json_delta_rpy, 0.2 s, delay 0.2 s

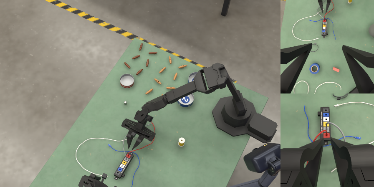R 369 -52 57, -1 63 -77, 99 9 5, 14. L 319 186 226, 7 -52 -85, -100 -8 -4, 66. Camera -81 549 1842, 28 -41 -87, -84 -55 0

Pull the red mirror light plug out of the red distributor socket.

{"right": {"position": {"x": -0.8, "y": 8.7, "z": -11.5}, "rotation": {"roll": 0.0, "pitch": 0.8, "yaw": -0.3}}}
